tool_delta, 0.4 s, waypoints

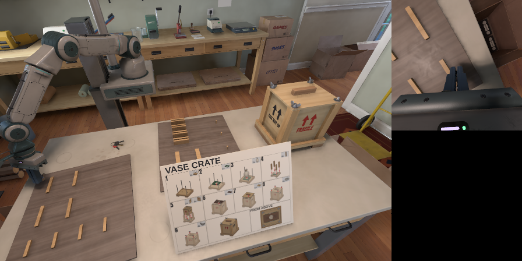R -663 625 433, -5 97 -24, -99 -2 15, 3. Base. Camera 687, -2 66 76, 100 3 0

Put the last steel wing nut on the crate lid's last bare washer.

R464376404500500500497 B500500500
